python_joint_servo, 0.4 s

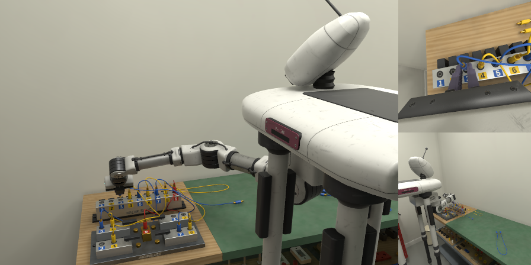R joints -24 92 -101 57 56 -77 87, 798 523 115, 65 1 -76, 1 -100 0, 13. Torso joints 667. Base. Camera -578 532 774, 92 -25 -29, -27 -96 -2
arm.servo_j([-0.413, 1.597, -1.758, 0.997, 0.974, -1.344, 1.526])
arm.gripper.move(0.013)
torso.move(0.667)
base.move(0.000, 0.000, 0.000)

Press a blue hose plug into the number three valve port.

arm.servo_j([-0.415, 1.582, -1.760, 0.989, 0.965, -1.335, 1.531])
arm.gripper.move(0.000)
